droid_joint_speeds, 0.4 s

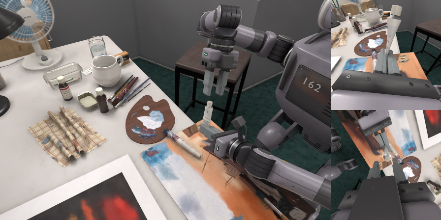R joints 109 43 -74 98 -78 95 161, 464 -173 226, 29 25 -92, 94 -24 23, 34. L joints 75 12 -76 75 -53 35 -73, 505 -144 106, 3 -97 -25, -96 4 -29, 6. Torso joints 166. Camera 871 218 663, -38 -62 -69, -85 53 -2

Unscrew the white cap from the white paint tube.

[-0.08, -0.03, -0.05, -0.02, -0.07, -0.05, -0.02, 0.64, 0.00, 0.00, 0.00, 0.00, 0.00, 0.00, 0.00, 0.95, 0.000]
